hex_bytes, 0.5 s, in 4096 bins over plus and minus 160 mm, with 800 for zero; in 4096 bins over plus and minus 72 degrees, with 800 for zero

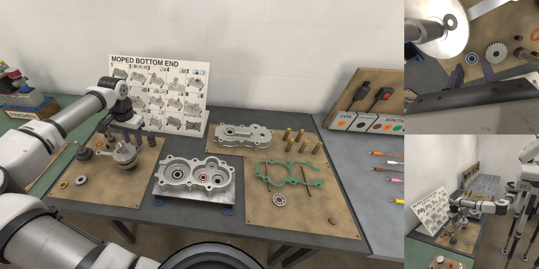R -258 510 472, 0 100 0, -95 0 30, 42. Base. Camera 1389, 0 71 70, 100 0 0

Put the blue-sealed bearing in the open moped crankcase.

7FC8098F28008008009DB800800800
